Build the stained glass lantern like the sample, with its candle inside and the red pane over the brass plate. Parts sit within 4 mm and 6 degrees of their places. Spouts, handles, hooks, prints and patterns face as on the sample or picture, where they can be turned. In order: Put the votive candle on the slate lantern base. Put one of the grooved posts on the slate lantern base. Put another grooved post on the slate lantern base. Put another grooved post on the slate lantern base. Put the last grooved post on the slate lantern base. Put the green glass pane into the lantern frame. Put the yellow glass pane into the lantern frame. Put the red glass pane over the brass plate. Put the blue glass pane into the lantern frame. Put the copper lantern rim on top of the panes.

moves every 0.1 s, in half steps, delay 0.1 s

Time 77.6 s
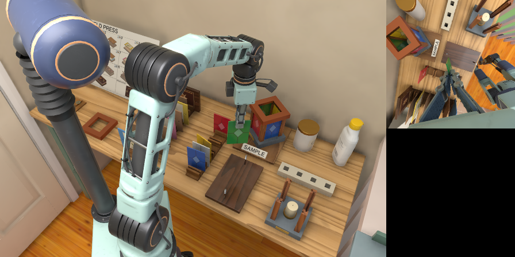C547 R533688426500600501510501400002e480587364

R575488399497436499500
R575492399498436501500
R577498398498438501500
R574504401500440500500
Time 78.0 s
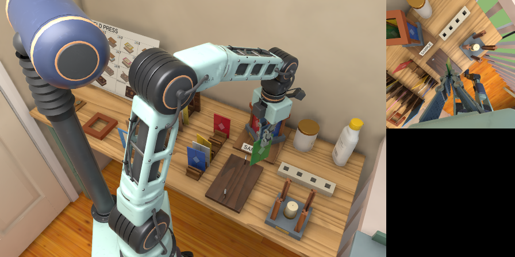C547 R549686404499600501554501416002e483585355

R570510407499442498500
R555514426499452498500e519504495
R538516449499464498500
R519520476497480499500
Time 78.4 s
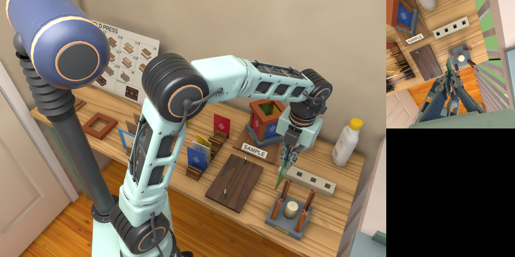C547 R561687387499600501580501440002e488586351

R507522491
R500514500
R498504501
hold
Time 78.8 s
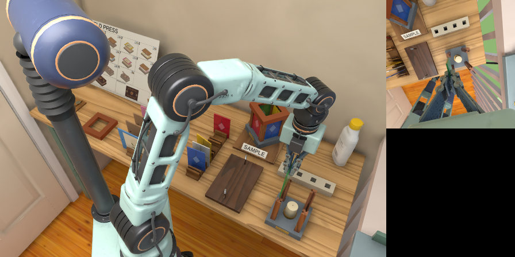C547 R564692384500600500585500447002e490587352

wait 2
R500502500
R500506500502498499500
R498510501
R498510501501498497500
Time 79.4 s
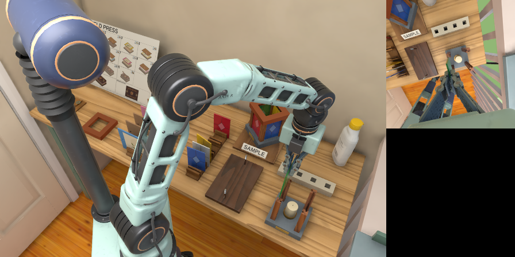C547 R564692384500600500585500447002e490587352

R500510500
R499510498
R500512500
R500508500
